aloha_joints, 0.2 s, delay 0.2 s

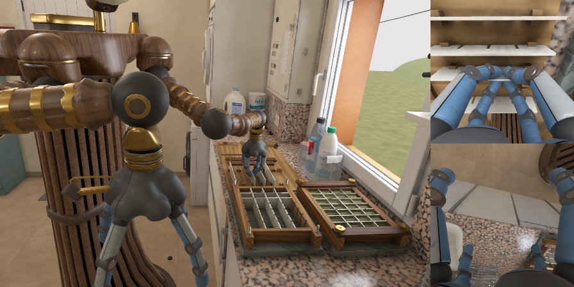R joints 74 95 -82 106 97 -96 -57, 615 -469 323, 0 0 -100, 0 100 0, 195, tips 0 -110 179, 109 0 179, 0 109 179, -109 0 179. L joints -30 80 106 121 -72 -81 73, 499 464 61, 0 0 -100, 97 -24 0, 11, tips 0 15 179, 15 0 179, 0 -16 179, -16 0 179. Torso joints 432. Base. Camera 895 -788 697, -41 84 -35, 89 45 4
[-0.523, 1.392, 1.857, 2.107, -1.263, -1.421, 1.270, 0.05, 0.000, 0.015, 0.179, 0.015, 0.000, 0.179, 0.000, -0.016, 0.179, -0.016, 0.000, 0.179, 1.287, 1.666, -1.426, 1.851, 1.700, -1.681, -0.992, 1.00, 0.000, -0.110, 0.179, 0.109, 0.000, 0.179, 0.000, 0.109, 0.179, -0.109, 0.000, 0.179, 0.432, 0.000, 0.000, 0.000]

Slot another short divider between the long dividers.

[-0.523, 1.395, 1.853, 2.110, -1.267, -1.423, 1.270, 0.00, 0.000, 0.008, 0.176, 0.006, 0.000, 0.174, 0.000, -0.006, 0.174, -0.006, 0.001, 0.174, 1.287, 1.666, -1.426, 1.851, 1.700, -1.681, -0.992, 1.00, 0.000, -0.110, 0.179, 0.109, 0.000, 0.179, 0.000, 0.109, 0.179, -0.109, 0.000, 0.179, 0.432, 0.000, 0.000, 0.000]
